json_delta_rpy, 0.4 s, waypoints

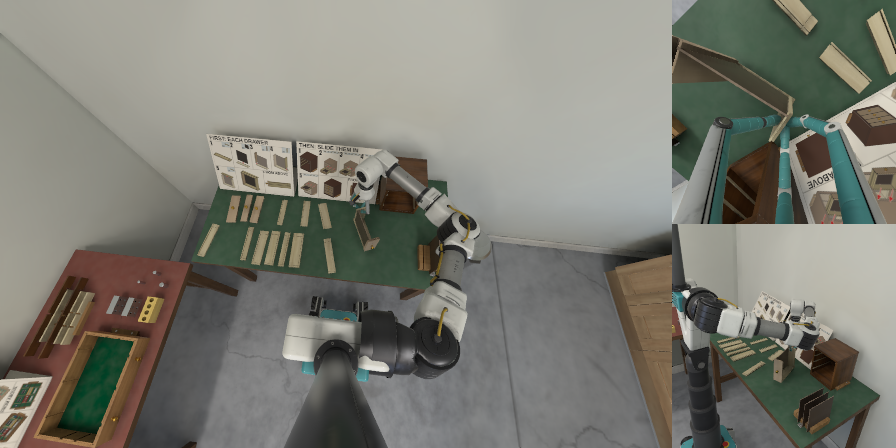R 564 -52 162, -1 0 -100, 90 44 -1, 1, tips 0 -10 197, 2 4 199, -4 4 199. Base. Camera 38 1 1180, 39 5 -92, 12 -99 0

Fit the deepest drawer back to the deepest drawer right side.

{"arm": {"position": {"x": -34.1, "y": -24.9, "z": 8.7}, "rotation": {"roll": -0.5, "pitch": 0.4, "yaw": -29.4}, "grip": 0.40, "thumb": {"thumb_x": 0.0, "thumb_y": 35.9, "thumb_z": -17.6}, "index": {"index_x": -45.3, "index_y": -28.8, "index_z": -33.2}, "middle": {"middle_x": 45.5, "middle_y": -27.8, "middle_z": -32.1}}, "base": {"forward": -0.1, "left": 0.0, "turn_left": 0.0}}
